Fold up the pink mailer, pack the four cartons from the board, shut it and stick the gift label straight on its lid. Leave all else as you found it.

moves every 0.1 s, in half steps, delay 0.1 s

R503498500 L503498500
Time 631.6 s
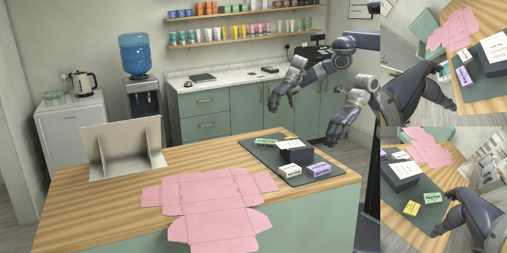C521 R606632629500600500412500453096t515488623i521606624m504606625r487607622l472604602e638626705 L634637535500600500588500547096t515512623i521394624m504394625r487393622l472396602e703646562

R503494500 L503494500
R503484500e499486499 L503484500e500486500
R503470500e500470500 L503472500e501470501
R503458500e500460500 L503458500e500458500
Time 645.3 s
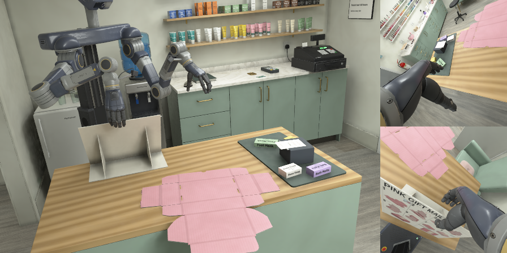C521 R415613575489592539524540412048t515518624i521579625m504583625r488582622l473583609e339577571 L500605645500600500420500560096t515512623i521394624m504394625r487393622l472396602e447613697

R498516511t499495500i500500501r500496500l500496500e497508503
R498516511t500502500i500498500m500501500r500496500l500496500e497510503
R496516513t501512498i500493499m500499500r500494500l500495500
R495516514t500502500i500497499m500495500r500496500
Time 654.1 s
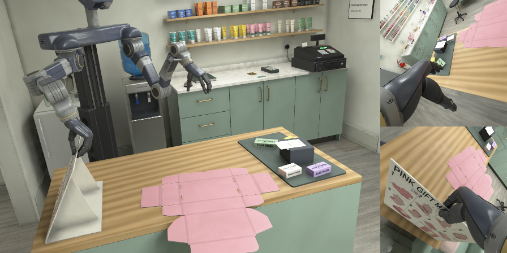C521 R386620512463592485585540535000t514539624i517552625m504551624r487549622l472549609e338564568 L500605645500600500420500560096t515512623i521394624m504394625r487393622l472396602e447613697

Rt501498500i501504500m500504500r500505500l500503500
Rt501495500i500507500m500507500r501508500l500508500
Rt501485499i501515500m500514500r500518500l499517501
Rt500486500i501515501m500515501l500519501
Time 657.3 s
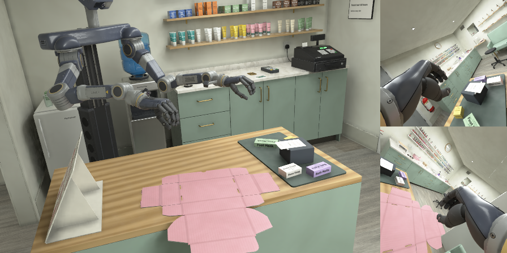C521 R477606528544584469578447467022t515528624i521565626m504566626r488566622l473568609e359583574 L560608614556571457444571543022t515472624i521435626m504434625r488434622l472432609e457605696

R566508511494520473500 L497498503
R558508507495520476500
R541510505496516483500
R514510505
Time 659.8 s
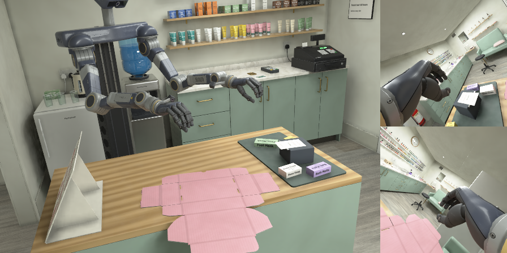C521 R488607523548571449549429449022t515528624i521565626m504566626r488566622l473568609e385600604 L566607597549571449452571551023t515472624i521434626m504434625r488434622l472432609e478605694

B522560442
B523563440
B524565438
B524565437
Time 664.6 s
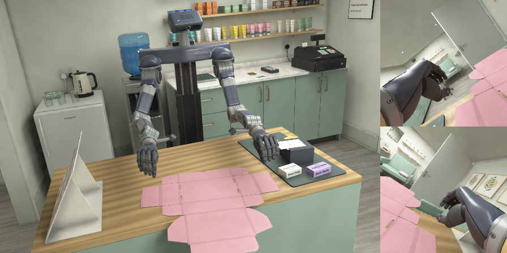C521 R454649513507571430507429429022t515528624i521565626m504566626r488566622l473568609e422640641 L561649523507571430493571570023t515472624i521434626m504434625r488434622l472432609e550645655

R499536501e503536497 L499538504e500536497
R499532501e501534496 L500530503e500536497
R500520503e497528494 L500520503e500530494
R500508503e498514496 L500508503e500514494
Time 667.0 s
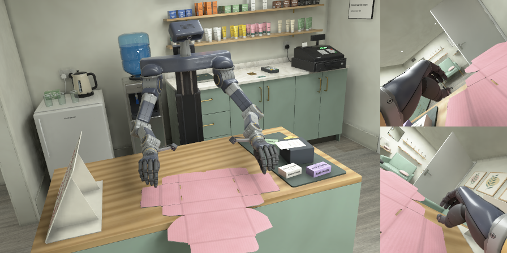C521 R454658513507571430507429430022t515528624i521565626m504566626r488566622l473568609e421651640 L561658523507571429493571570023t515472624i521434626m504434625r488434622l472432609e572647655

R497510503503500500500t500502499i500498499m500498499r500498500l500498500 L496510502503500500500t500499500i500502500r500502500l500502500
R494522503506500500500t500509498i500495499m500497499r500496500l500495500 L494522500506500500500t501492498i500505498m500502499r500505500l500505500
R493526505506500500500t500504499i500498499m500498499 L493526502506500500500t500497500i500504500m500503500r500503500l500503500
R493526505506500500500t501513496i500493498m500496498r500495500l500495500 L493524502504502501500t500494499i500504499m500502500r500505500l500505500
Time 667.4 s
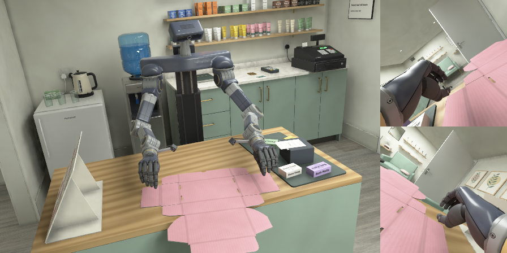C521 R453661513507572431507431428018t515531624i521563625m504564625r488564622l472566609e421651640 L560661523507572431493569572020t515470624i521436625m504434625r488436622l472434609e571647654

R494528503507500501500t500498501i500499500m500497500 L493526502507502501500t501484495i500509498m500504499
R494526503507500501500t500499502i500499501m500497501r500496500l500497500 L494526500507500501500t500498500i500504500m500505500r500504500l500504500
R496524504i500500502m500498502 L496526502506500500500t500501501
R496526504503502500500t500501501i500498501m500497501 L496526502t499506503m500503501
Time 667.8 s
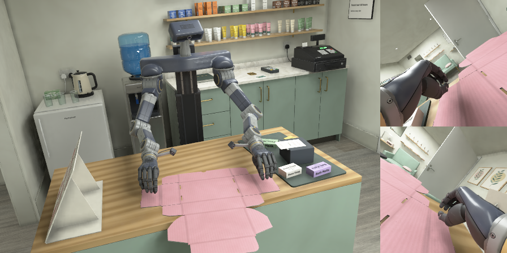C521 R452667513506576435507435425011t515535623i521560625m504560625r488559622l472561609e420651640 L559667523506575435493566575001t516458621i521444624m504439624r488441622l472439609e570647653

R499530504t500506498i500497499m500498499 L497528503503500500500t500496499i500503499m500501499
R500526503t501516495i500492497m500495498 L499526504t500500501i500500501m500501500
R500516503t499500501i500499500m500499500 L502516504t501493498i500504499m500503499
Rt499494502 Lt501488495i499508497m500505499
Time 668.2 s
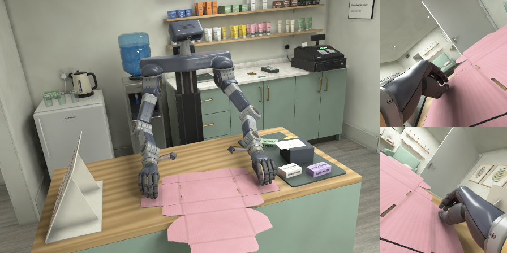C521 R452673514506576436507435424000t516542622i521556624m504557625r488558622l472560609e423652641 L558673523506577436493564576001t516459622i521444625m504442625r488442622l472440609e568648653

Rt499490503 Lt499507502i500499500m500500501
R499504501501500501500t499490503m500501500 Lt499510504m500498501
Rt500489503
Rt500487503 Lt500511504
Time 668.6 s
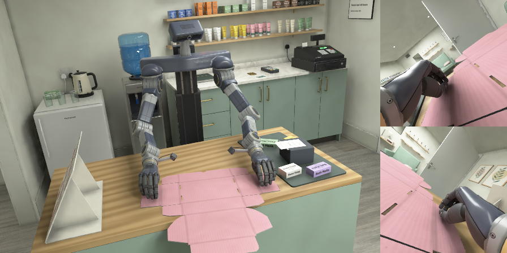C521 R452673513506576436507435424000t515543622i521557625m504557625r488558622l472560609e423652641 L558674523506577436493564576000t515455621i521443625m504444625r488442622l472440609e567648653

Rt500486503 Lt500512503
Rt499485504 Lt500514503 B495493504
Rt499485504 L500506503t500515504 B488482511
Rt500484504 Lt499518504 B480469519
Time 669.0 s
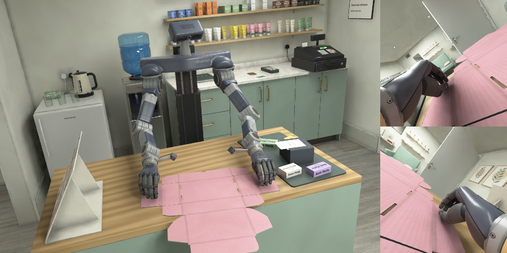C521 R452673513506576436507435424001t515542622i521557625m504557625r488558622l472560609e422652641 L558673523506576436493564576000t516455622i521443625m504442625r488442622l472440609e566648654

Rt501483504 Lt499520505 B474460525
Rt500482504 Lt499520505 B471454528
Rt499482503 Lt499520504 B470452529
Rt498482503 Lt499519504 B471454528
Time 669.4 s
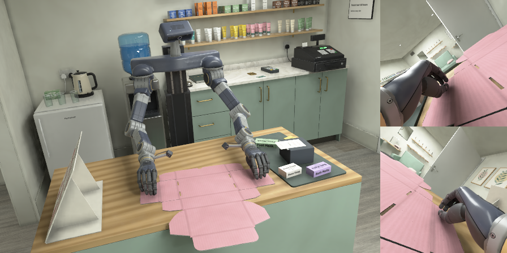C521 R449672521511576436513435425003t516539624i521557625m504557625r488558622l472560609e410652646 L554672538511576436488565575002t515460623i521443625m504442625r488442622l472440609e554648669

Rt498482503 Lt500519503 B475460524
Lt500520503 B481470518
Rt497482503 B488482512
Lt500519503
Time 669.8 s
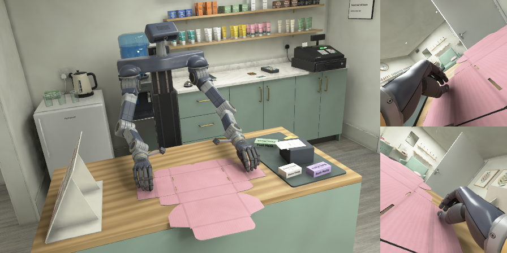C521 R445672528516576437518435426005t517538624i521557625m504557625r488558622l472560609e398652649 L548672553516576437482565574004t515462624i521443625m504442625r488442622l472440609e538648682

Rt497482502
Rt497482502 Lt499519503
Rt499482502
hold
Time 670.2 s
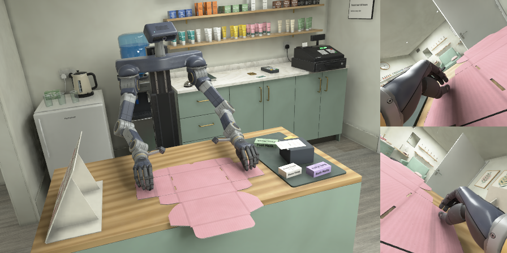C521 R446672528516576437519435427006t513536624i521557625m504557625r488558622l472560609e397652649 L548672554515576437481565574006t517464624i521443625m504442625r488442622l472440609e537648684

R497516500t501482503
Lt497519503
Rt501482504 Lt497519503
Lt496519503
Rt502482504
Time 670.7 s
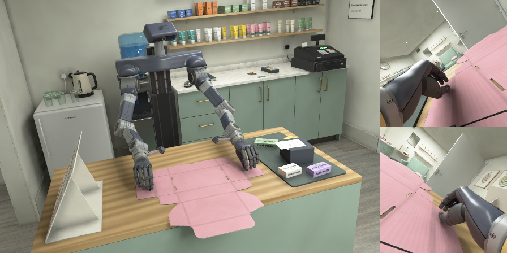C521 R446672528516576437519435427006t513536624i521557625m504557625r488558622l472560609e397652649 L548672554515576437482565574006t516464624i521443625m504442625r488442622l472440609e537648684

R499504504501500501500t502483503 L500502506500500500500
R494506524504502501500 L496504526503502500500t496518503
R490510547507504501500t502484502 L491510549506502500500
R486512566t502485502 L488512570507500501500t498514502
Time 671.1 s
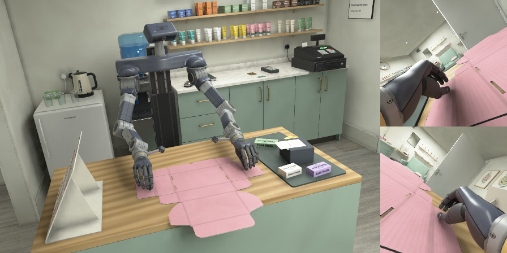C521 R445671530516576437519435426008t515534625i521557625m504557625r488558622l472560609e395653650 L547671556515576437482565574009t514467625i521443625m504442625r488442622l472440609e540649686

R482512573506500503500t501485502 L484512577507498501500
R482512573506500503500t500486501 L483512576507498501500t499514502
R484512572507500501500t499487501 L482512573507500501500t500513502e516528557
R485512570509500502500 L484512572507500501500e513524557
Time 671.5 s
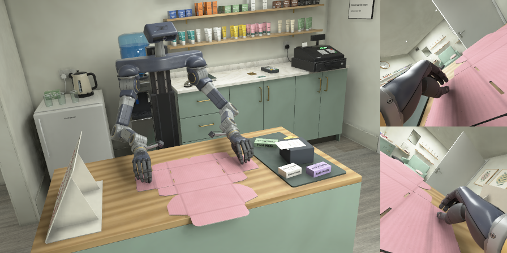C521 R442671544515578439518437424008t517534625i521557625m504557625r488558622l472560609e388662661 L544671571515578440481562576008t513466625i521443625m504442625r488442622l472440609e544657699

R484510572509498502500t498488502 L484512572507500504500t501513502e504526555
R485510573 L482512573507500504500e499528555
R484510572506500503500t498489502 L481510575507498501500t501513501e494528557
R484510572509500502500t498489502 L481510575507498501500t501513501
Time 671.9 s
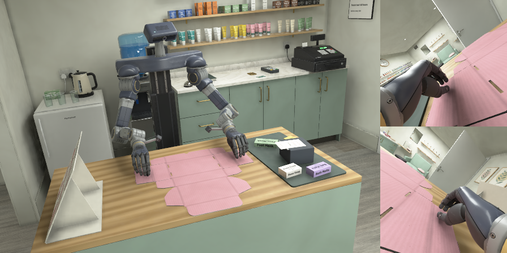C521 R438671559515580442519440422008t516534624i521557625m504557625r488558622l472560609e384669672 L541671586514580442481560578007t514465625i521443625m504442625r488442622l472440609e546662712

R484510572509498502500t498490502 L482510573507500501500t500512501
R485510570507498501500 L484510572507500501500
R485508570507498501500e505520561 L482508573509500502500
R485508573507498504500t498489502e510520563 L482508573t499512503
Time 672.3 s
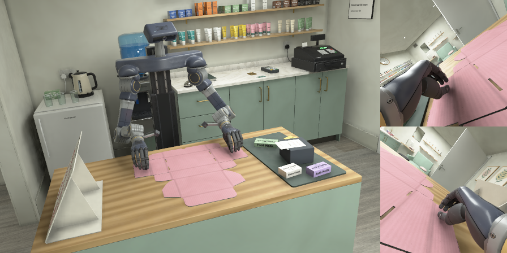C521 R435672574514582445520443420007t515536624i521557625m504557625r488558622l472560609e384675685 L537672602514582445480557580007t516464624i521443625m504442625r488442622l472440609e542668724

R485508570506500503500e523520567 L484508572507500501500t499511503
R486508563507500501500t499490502 L484508566507498501500
R487508556 L485508559507500501500e468514547
R488508552506498503500 L486508552e474508544
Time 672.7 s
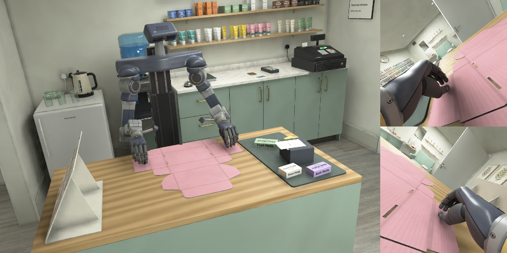C521 R431672589514584448521446418006t515536624i521557625m504557625r488558622l472560609e388679699 L534672617514584448478554581005t516463624i521443625m504442625r488442622l472440609e534674737

R490508547 L487506550504500501500e474506541
R488506546504500501500 L487506547504500501500
R488506546 L487506547504500501500
R488506546504500501500 L487506547507500501500e518484543
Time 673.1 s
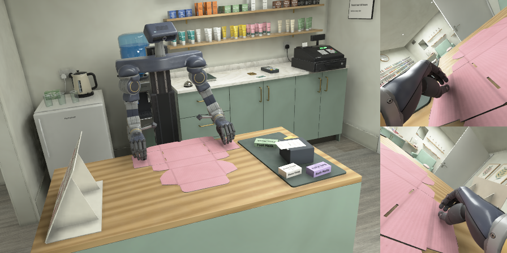C521 R429672599513585450522448417005t515537624i521557625m504557625r488558622l472560609e398681711 L531672628513585449478553582005t516463624i521443625m504442625r488442622l472440609e529675746

R489506542 L488506543t498512502e535476539
R494508524504500501500t500489502 L493508526t498512502
R498508509
L499506501
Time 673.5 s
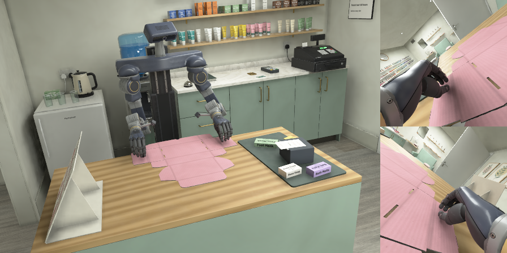C521 R427672607513586451522449417005t514537624i521557625m504557625r488558622l472560609e408679720 L529672636513586451478551583005t515463624i521443625m504442625r488442622l472440609e532672753

R499506501t500488503
R499506504t500488503 L499506504t499513502
R498506511 L498506511e512492511
R497506516t500487503 L495506517e519486517
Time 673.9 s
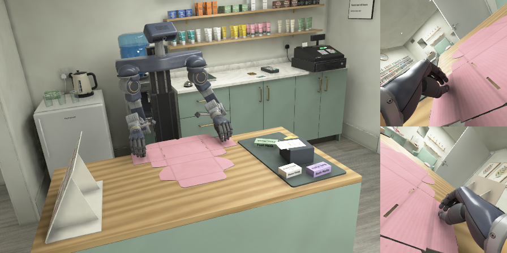C521 R426672607513586451522450416004t515538624i521557625m504557625r488558622l472560609e408679721 L529672636513586451478550584005t515463624i521443625m504442625r488442622l472440609e532672753

R497506519 L494506522e521484519
R495498517t500486503 L492498517t499520502i500493500m500494500r500494500l500494500e525484511
R498470509 L489472509504500501500t499531500i500485500m500486500r500491500l498486500e535486483
R501450499503498497500t499482502i500506500m500506500r500506500l500506500 L475454501506500503500t500539498i500479500m500480500r500479500l500483501e527498452
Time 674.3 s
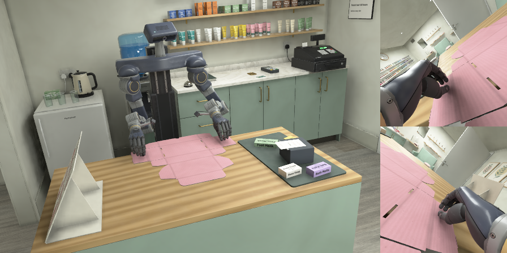C521 R426672610513586451522450416007t516536625i521557625m504557625r488558622l472560609e412678724 L528671639513586451478550584009t514466624i521442625m504441625r488441622l472439609e537669757

R499458489507500490500t500487499i500514500m500514500r500509500l499513500 L447464496509500502500t501521498i500484500m500484500l500487500e491520430
R499478483515502484500t500487498i500521500m500520500r500522500l500520500 L425484494514500502500t501499499i500491500m500490500l502490499e448542418
R500488482516502482500t500484498i500526500m500521500r500526500l498524500 L420494496516500503500t501488501
R503494481515502481500t500480499i500527500m500523501r500529500l499524497 L426500495516500503500t500489501m500499500e449524425
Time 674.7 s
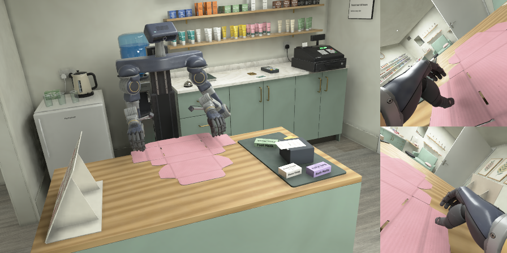C521 R426664608518588457518454413039t515517626i521570625m504570625r488568622l472573609e397681711 L518665638511590458477544587061t515498624i521421625m504421625r488421622l472421610e535673743

R503496481515502481500t500483499i500520500m500521500r500520499l501517496 L433500496516500503500t500494500l500499500
R503496481516502482500l502509496 L432500498516500503500
R505494480517502481500r500504500 L425498494516500503500
R506494476517502478500 L415498493517500505500
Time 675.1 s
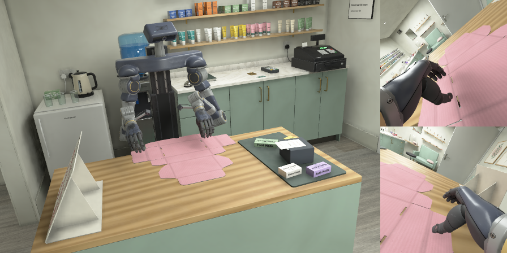C521 R428663604530590467511463408085t515497624i521598626m504596626r488597621l472597606e386679699 L502665638508595470475532592051t515486624i521421625m504420625r488420622l473418609e530675725

R504494471519502476500 L403496491517500505500
R504496471521502473500e465478452 L395496491520500505500e467458381
R506494470523502472500 L392496491522502506500e451454391
R504494469523504472500 L393498493522502506500e437458411
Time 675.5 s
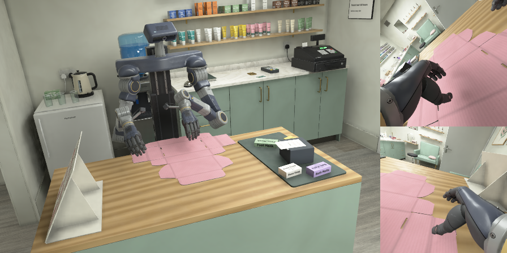C521 R430662598546587481504476403088t515495624i521599626m504598625r488599622l472599605e378674688 L482665636505598483474517595051t515486624i521421625m504420625r488420622l473418609e527667699

R507496471524504470500 L412510496517500505500
R507496471523502472500 L439524499512500505500
R508496470523502472500 L467536500
R508496470523504472500 L490540502
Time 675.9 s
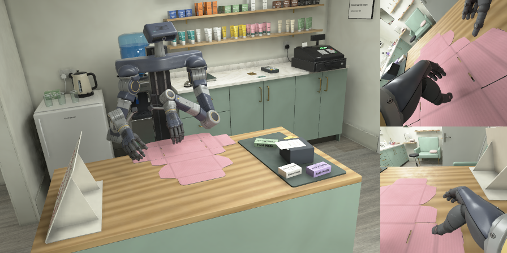C521 R431661592563577495499495400088t515495624i521599626m504598625r488599622l472599605e375670679 L463667634501600497473503596051t515486624i521421625m504420625r488420622l473418609e515661686

R510496471523504472500 L500530506491500498500
R507496471523504472500 L502510507480500495500
R507498471523502472500 L499502510476502494500
R508498470523502472500 L499502510474500493500
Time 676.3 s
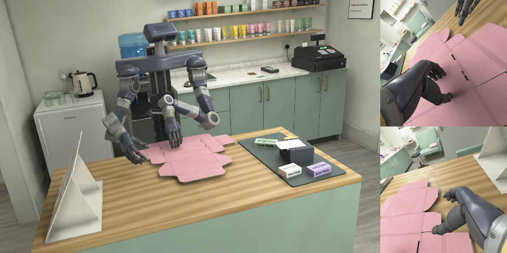C521 R434660585579561506497514401088t515495624i521599626m504598625r488599622l472599605e375666673 L461673635503600490473510596051t515486624i521420625m504420625r488420622l473418609e515665690

R508498470524504473500 L500502508473500491500e514512521
R510498471524504473500 L500502508471500493500
R510498471523504472500 L499502510471500493500
R510498471523504472500 L499504510474500493500t500500501
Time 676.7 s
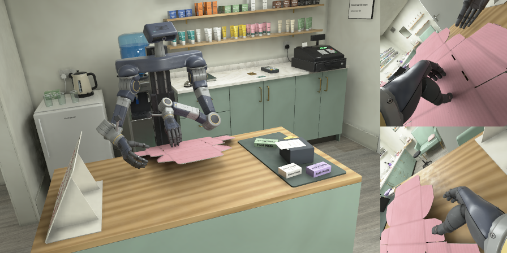C521 R436659578590541515500532405088t515495624i521599626m504598625r488599622l472599605e376663666 L461673635508595471474530592051t515487624i521420625m504420625r488420622l473418609e517667695

R509498473524504473500 L500502506483500495500
R510498474521502473500
R529500489515502481500 L501502501
R553500507
